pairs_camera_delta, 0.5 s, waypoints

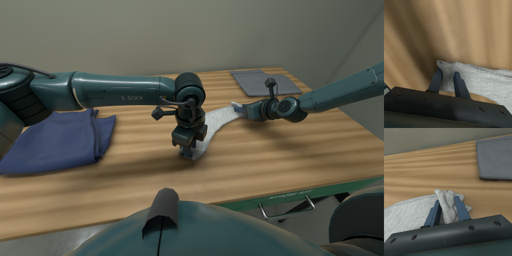R 202 -83 600, -38 -16 91, 90 -31 32, 33. L -6 66 458, 0 69 73, 42 -66 62, 28. Base. Head -9 46. Camera 1189, 0 -70 -72

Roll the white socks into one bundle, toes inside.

R: position x=+2 y=+3 z=+3 rotation rx=-0.5 ry=+0.7 rz=+0.0 grip=-6 | L: position x=-1 y=+4 z=+2 rotation rx=-1.0 ry=-0.2 rz=+0.2 grip=-5 | base forward=+0 left=+0 turn_left=+0.0 | head pan=+0.0 tilt=-0.2
